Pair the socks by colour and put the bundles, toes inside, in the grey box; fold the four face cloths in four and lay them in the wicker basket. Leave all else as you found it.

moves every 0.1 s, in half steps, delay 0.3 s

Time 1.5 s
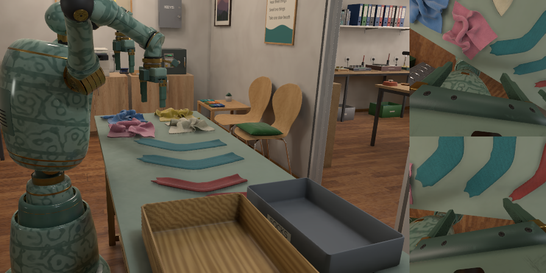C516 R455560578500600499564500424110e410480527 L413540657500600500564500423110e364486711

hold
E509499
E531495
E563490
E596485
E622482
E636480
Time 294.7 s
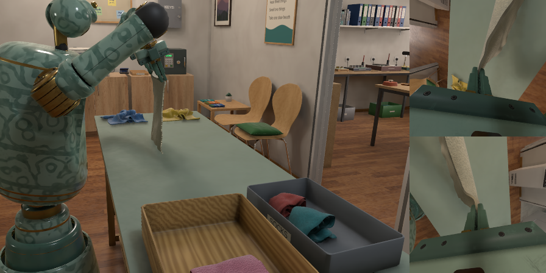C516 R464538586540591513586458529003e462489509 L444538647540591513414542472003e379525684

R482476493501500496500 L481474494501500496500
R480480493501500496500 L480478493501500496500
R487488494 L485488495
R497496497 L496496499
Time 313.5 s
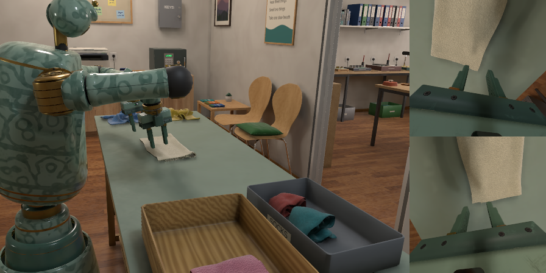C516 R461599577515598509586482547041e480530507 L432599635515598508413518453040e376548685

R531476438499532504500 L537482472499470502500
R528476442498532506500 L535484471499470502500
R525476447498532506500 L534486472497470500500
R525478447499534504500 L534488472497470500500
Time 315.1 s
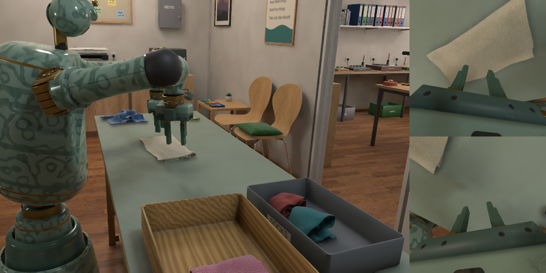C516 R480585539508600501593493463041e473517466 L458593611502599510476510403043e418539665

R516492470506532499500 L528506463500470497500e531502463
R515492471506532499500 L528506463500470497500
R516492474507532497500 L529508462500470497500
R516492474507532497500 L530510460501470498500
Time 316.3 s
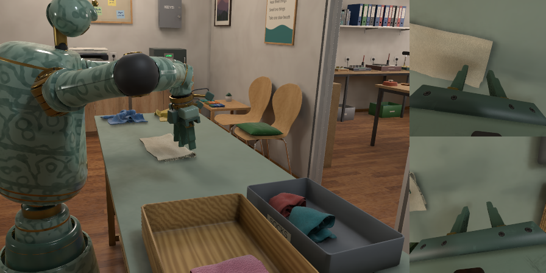C516 R490581522515598508545500411041e463519447 L477600585495599510544511411043e437537637

hold
hold
L497524500
L497546500
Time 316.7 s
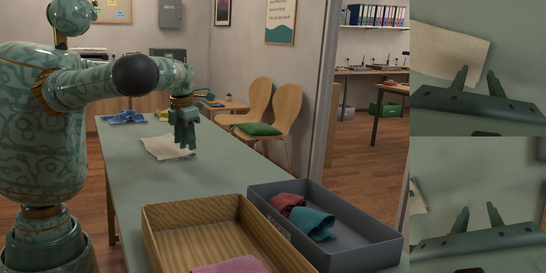C516 R490581521515599508544500410041e463519447 L477600585496599509545510411043e437537638

L497546500
L497536500e498532499
L497528498
L498522499500500500500
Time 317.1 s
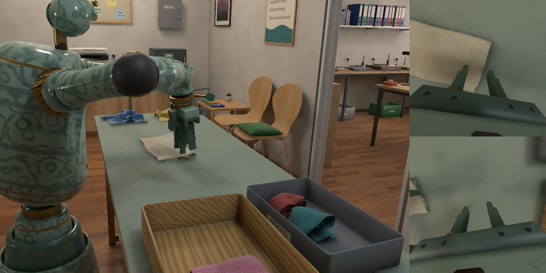C516 R490581522515599508545500410041e463519447 L477608585496599509545510411043e436542637

L500514500
L499510502
hold
hold
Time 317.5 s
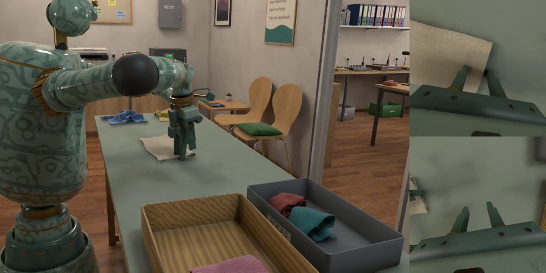C516 R490581521515599508545500410041e463519447 L477612585495599509545511411044e436546637

L498506503500500500495
L497506505500500500490
L497506505
L497506505500500500492
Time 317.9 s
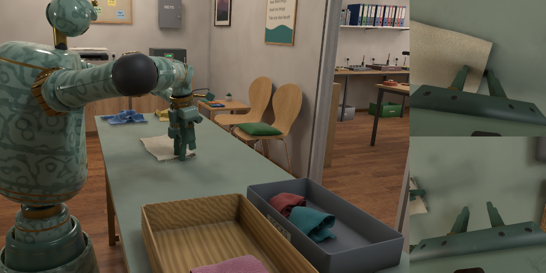C516 R490581521515599508545500410041e463519447 L477613585495599510545511411039e436546637

L495506507
L495508507497500500494
L494508508
L494508508500500500492
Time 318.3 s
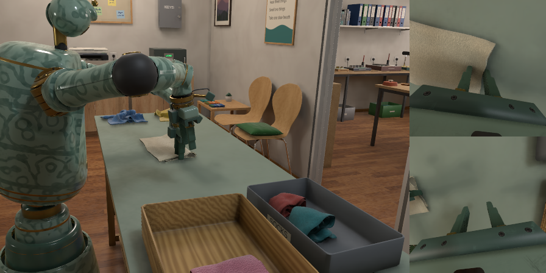C516 R490581521515599508545500410041e463519447 L477612586496599510545511411026e436546638

L494508508
L494508508500500503493
L493508510
L493510510502500501495
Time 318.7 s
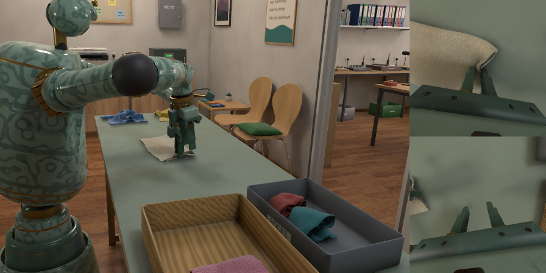C516 R490581521515599508545500410041e463519447 L476612587496600509545510411017e435546639

L493510510
L491512509
L493512510
L493512510
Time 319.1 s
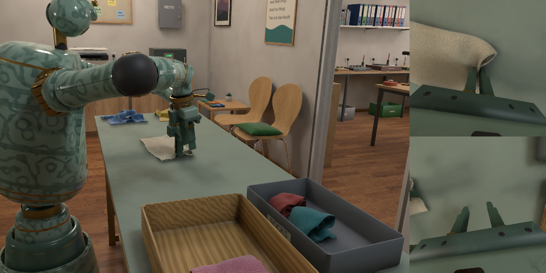C516 R490581521515599508545500410041e463519447 L476612588496599510545510411009e435546640

hold
hold
hold
L494494508496500499500
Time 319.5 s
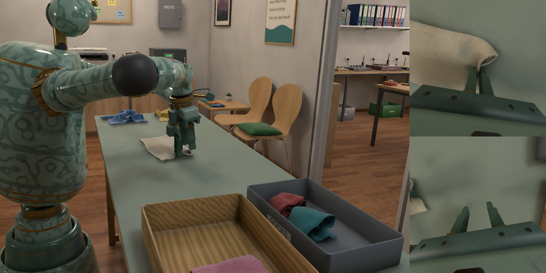C516 R490581521515599508545500410041e463519447 L475612588496599509545510411008e435546641

L492476511492500497500
L491468513491500496500
L492462511491500496500
L492462511489502495500
L494462513489502495500
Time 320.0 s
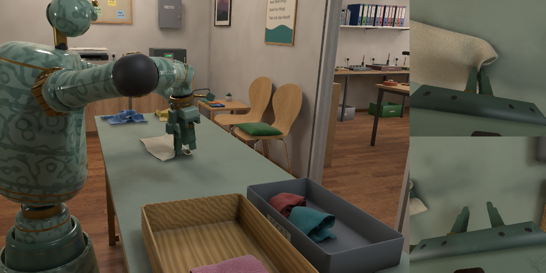C516 R490581522515599508545500410041e463519448 L474608590498600506545506411006e432544646

L493464517489500495500
L492464519489500495500
L489468519488500496500
L487468522488500496500
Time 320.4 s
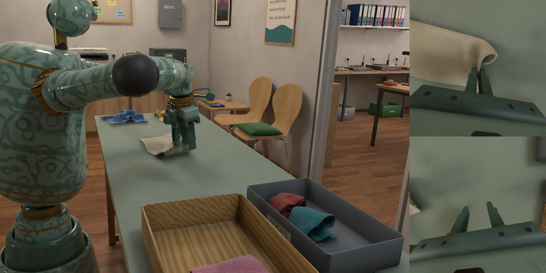C516 R490581522515599508545500410041e463519447 L473600593502600498545497411006e428541654

L487470525489500495500
L488472524489500495500
L491482516
L497494505498500499500
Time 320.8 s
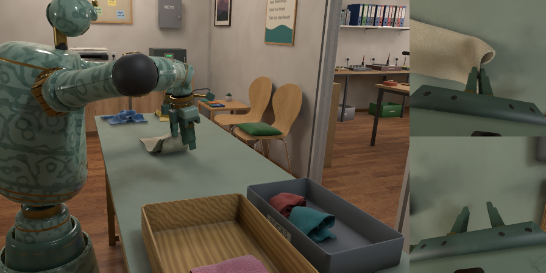C516 R490581522515599508545500410041e463519447 L471593598506599489544487411006e421539662

hold
hold
hold
hold
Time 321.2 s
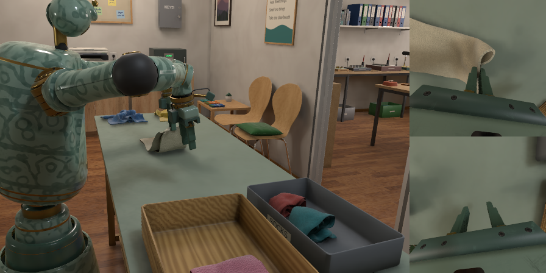C516 R490581522515599508545500410041e463519447 L470590600508599485544483412006e419539664

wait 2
L492490514492500497500
L484480530487500494500
L482480536486500492500
L483486535487500494500e454518534
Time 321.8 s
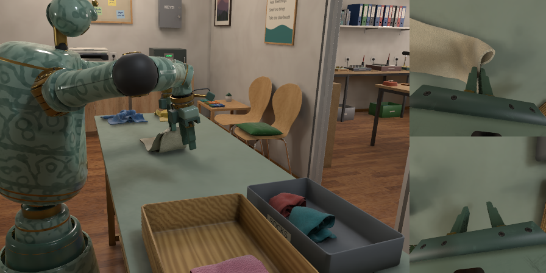C516 R490581521515599508545500410041e463519448 L469589602509598483544481412006e417539666

L484490533487500494500
L483494535487500494500
L483498535487500494500
L482502536487500494500
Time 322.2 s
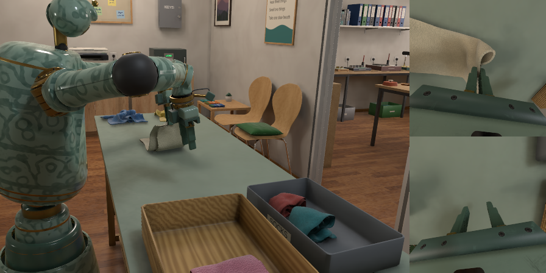C516 R490581521515599508545500410041e463519447 L466586609514595473543470415006e406542674

L482506536487500494500
L483508535487500494500
L483512535489500495500
L483514535488500496500
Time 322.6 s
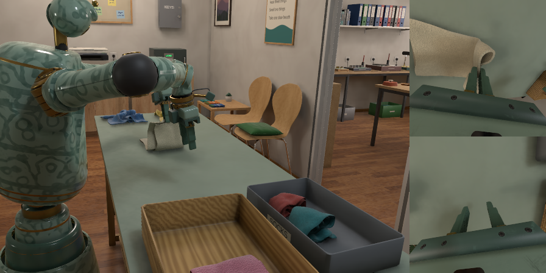C516 R490581522515599508545500410041e463519447 L462586617519591464541459418006e394546680

L483514535488500496500
L485514536489500495500
L484516533490500493500
L485520531492500494500
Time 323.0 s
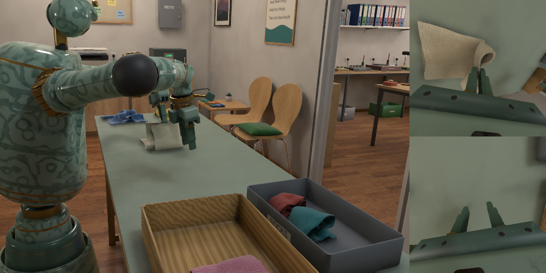C516 R490581522515599508545500410041e463519447 L459589625522587456539451422006e383548684

L487522530491500496500
L487524530491500496500
L487526530491500496500
L486526527491500496500
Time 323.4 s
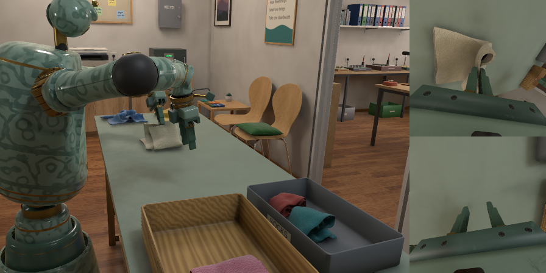C516 R490581522515599508545500410041e463519447 L456594632525583450537444426006e373550685

L487526525493500495500
L487528525495500497500
L487528525494500498500
L490528522494500498500
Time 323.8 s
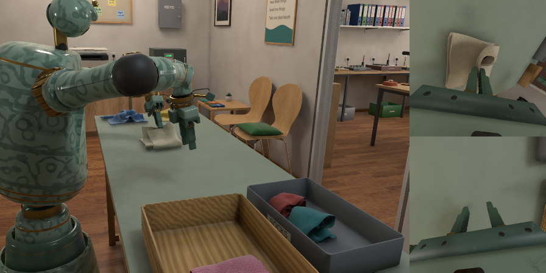C516 R490581522515599508545500410041e463519447 L453600638528578444535438430006e367551686

L492518514497500498500
hold
L500498500
hold
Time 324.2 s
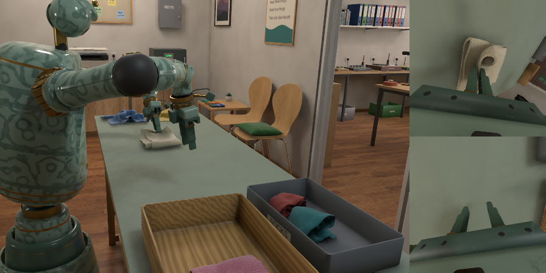C516 R490581522515599508545500410041e463519447 L451605643529576441534435432006e364552685

hold
hold
L498502499500500500504
L498504499500500500513
hold
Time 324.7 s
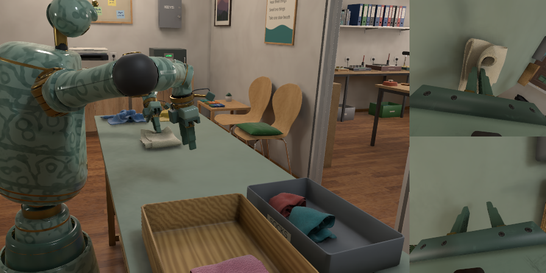C516 R490581522515599508545500410041e463519447 L451605643529576442534435432006e364552685

L500500500500500500507
hold
L499498502
L495494507
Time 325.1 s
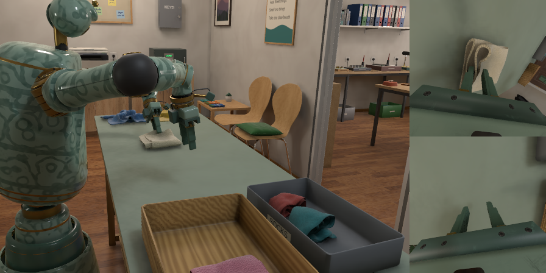C516 R490581522515599508545500410041e463519447 L451606643529576442534435432026e364552685

L492488511
L490480518
L488476524500500500504
L485474529
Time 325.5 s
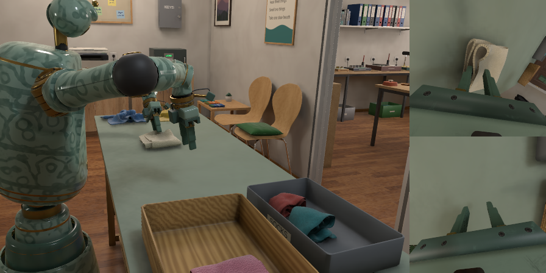C516 R490581522515599508545500410041e463519447 L450605645529576442534435432026e363551686

L484472530
L485470536506502502500
L487472540514506505500
L485470546519508508500
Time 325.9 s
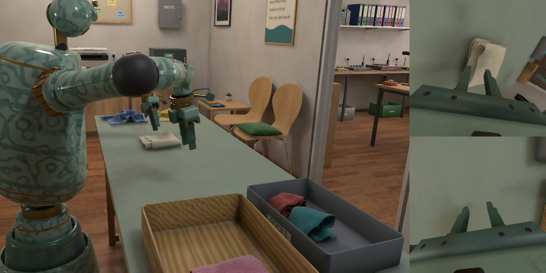C516 R490581522515599508545500410041e463519447 L447599651529576442534435432030e359548686

L481468552522510510503
L479466561524510512500
L478464567526510511504
L476462573526512511500
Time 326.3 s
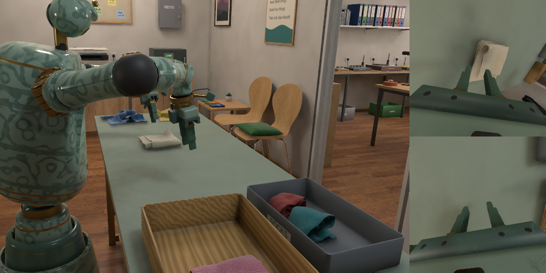C516 R490581522515599508545500410041e463519447 L444593661522584451533446423030e359545686

L476464573524510512500
L485478546514506508500
L496492517
hold
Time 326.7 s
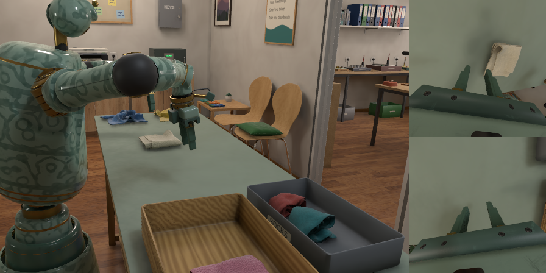C516 R490581522515599508545500410041e463519447 L439585676512593465530463412034e361542687

hold
hold
hold
R485500543
R469500586502502501500 L498498499
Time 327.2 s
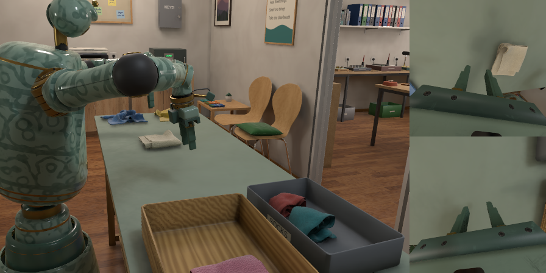C516 R490581522515599508545500410041e463519447 L438584679511594467530466411034e361542687

R463502601 L499500502
R465502600503500502500
R465504595
R466504591504500501500
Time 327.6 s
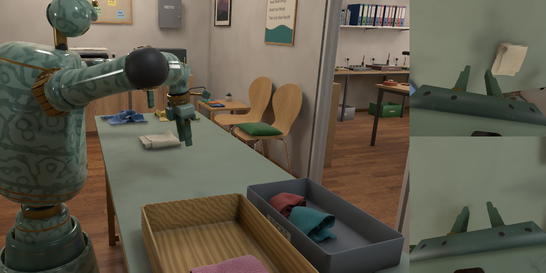C516 R485582537515599508544500410041e470514461 L438584679511594467530466411034e361542687

R466506591504502501500
R468508588
R471508584503500502500
R472508583
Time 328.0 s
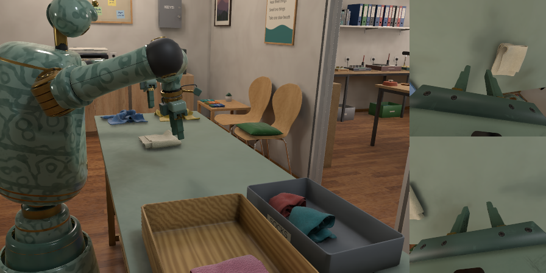C516 R478583557515598509543502410041e476511481 L438584678511594468530466411034e361542687

R471508580504500501500
R472510578
R475512575504502501500
R474512572
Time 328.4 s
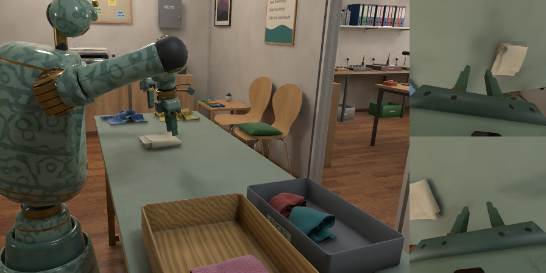C516 R472585575514598511543504410041e476511500 L438584678511594468530466411034e361542687

R475512571504500501500
R476512569
R476516566504500501500
R478520563
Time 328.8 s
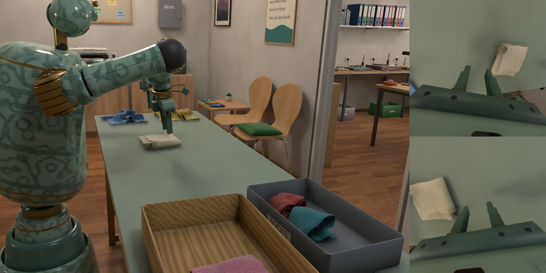C516 R466588591513598512542506410041e474514516 L438584678511594468530466411034e361542687

R480524560504500501500
R481528555
R482530551504498501500
R484530547
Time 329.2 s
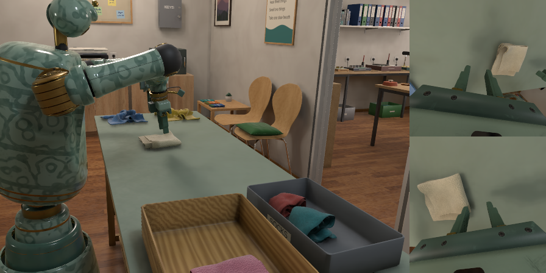C516 R462593606512598514542508410041e470519529 L438584678511594468530466411034e361542687

R489518529
R496504509502500501500
hold
hold
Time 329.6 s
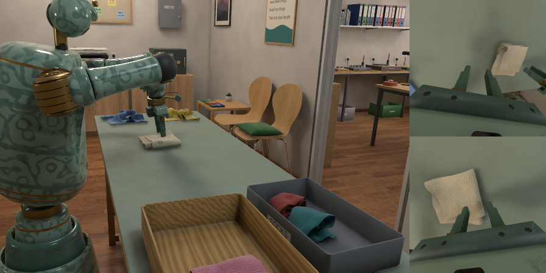C516 R458599615512598516543509410041e466524538 L438584679511594468530466411034e361542687

R505520506501500498503
R510540514
R509542511
R504534505
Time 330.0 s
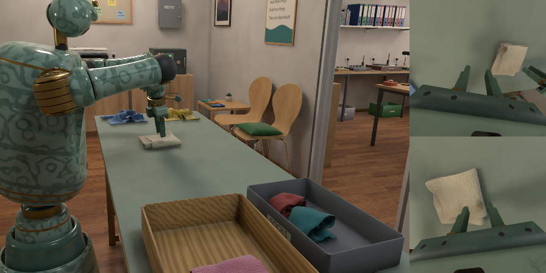C516 R459601616511598516543510410044e467526538 L438584678511594467530466411034e361542687

R500528500
R500522500
R500518500
R498512499
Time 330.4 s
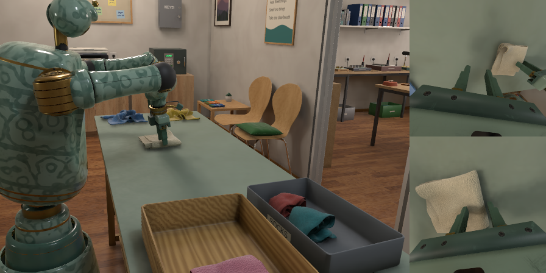C516 R460609617512598516543510410044e466532540 L438584678511594467530466411034e361542687

R498508499
hold
hold
hold
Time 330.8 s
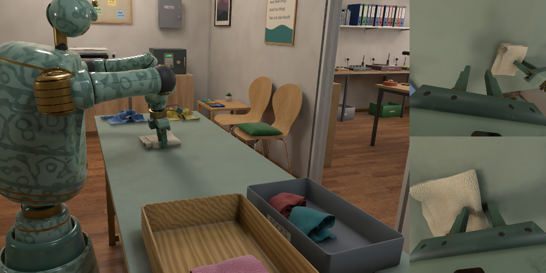C516 R460611617512598517543510410044e466534540 L438584678511594468530466411034e361542687

R500504500500500500495
R499504502500500500490
R499504502
R499504502497500500492
hold
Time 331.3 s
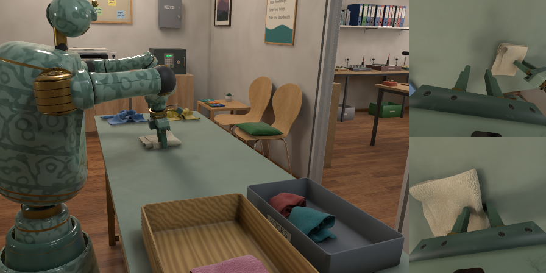C516 R460611618511598518543511410034e466534540 L438584678511594467530466411034e361542687

R499506502498500499495
R498506503
R498506503498502499493
hold
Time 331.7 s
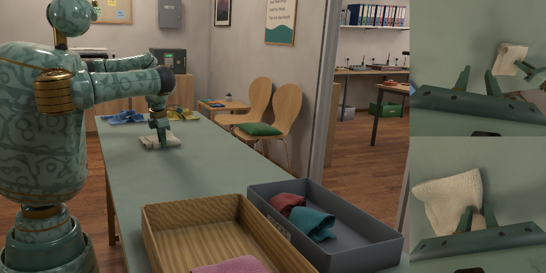C516 R459611618511598517543511410022e465534541 L438584678511594468530466411034e361542687

R499506502500500500493
R498506503
R497508505500500500493
R497508505
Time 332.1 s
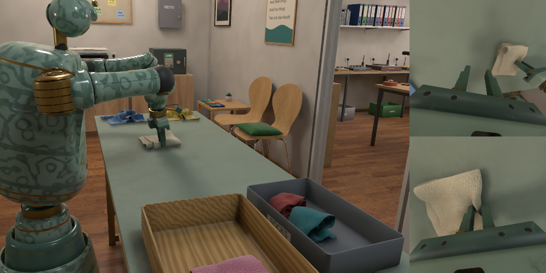C516 R459611619512598517542511410015e465534542 L438584678511594468529466411034e361542687

R497508505499500502494
R495508507499500502494
R494510505500500500495
R495510504500500500495
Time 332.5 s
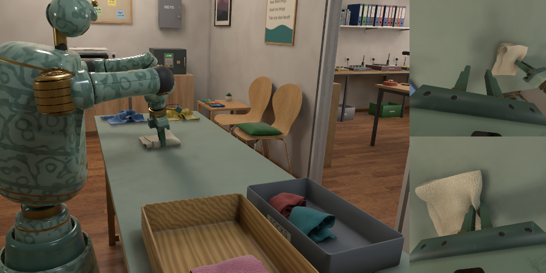C516 R459610619512598517542510410011e465534542 L438584678511594468529466411034e361542687

R495508504500500500495
hold
hold
hold
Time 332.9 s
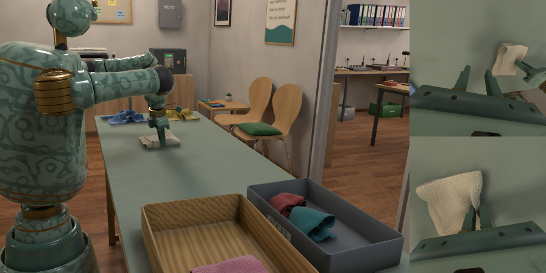C516 R459610620512598517542510410011e464534543 L438584678511594468530466411034e361542687

R497494505505498503500
R494480508510498507500
R494470508513498506500
R497464505511498505500
R497458505511496505500
